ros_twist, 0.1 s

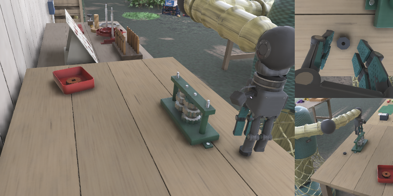R 451 478 56, 0 0 -100, -2 -100 0, 49. Base. Camera 742 909 418, -6 -86 -50, -100 4 4

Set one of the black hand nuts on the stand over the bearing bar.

twist: {linear: {x: -0.005, y: 0.007, z: -0.052}, angular: {x: 0.00, y: 0.00, z: 0.00}}
gripper: {position: 0.049}
cmd_vel: {linear: {x: 0.000, y: 0.000}, angular: {z: 0.00}}
